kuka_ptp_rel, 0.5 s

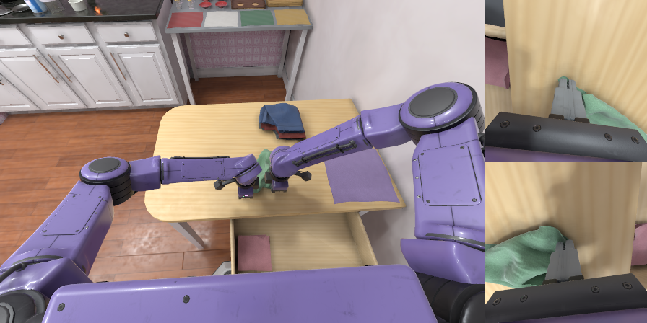R joints 104 24 36 105 -81 -47 1, 435 -145 815, 5 0 -100, -100 1 -5, 2. L joints 67 13 79 90 38 89 146, 418 -27 814, 5 1 -100, 100 0 5, 2. Torso joints 821. Base. Head -3 58. Camera 118 -4 1523, 53 -3 -85, -5 -100 0

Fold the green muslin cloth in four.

R: PTP_REL {A1 1.20, A2 1.57, A3 0.17, A4 1.28, A5 0.34, A6 0.31, A7 -2.53}
R: GRIP(1.6)
L: PTP_REL {A1 0.47, A2 1.40, A3 1.04, A4 1.92, A5 0.26, A6 0.35, A7 1.23}
L: GRIP(0.0)
